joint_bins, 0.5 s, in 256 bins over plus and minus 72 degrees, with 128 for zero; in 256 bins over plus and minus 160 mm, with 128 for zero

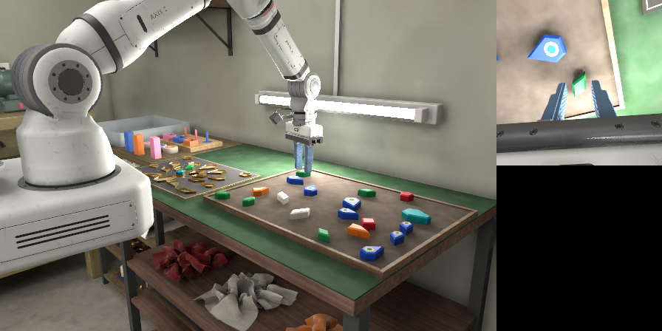R joints -10 55 83 0 42 14, 678 106 40, 0 0 -100, 7 100 0, 33. Torso joints 508. Base. Camera -53 -733 355, 53 81 -27, 83 -55 -3

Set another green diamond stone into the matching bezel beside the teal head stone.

128 129 128 128 127 128 22 128 128 128 128
